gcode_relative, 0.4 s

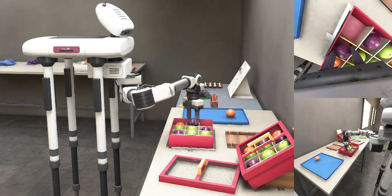R 587 -48 916, 0 0 -100, 68 -74 0, 47. Base. Camera 595 -1858 1481, -13 96 -24, 99 14 -1

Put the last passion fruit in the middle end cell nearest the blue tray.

G91 G1 X0.4 Y0.0 Z-9.7 A0.0 B0.0 C-0.5 S45.4
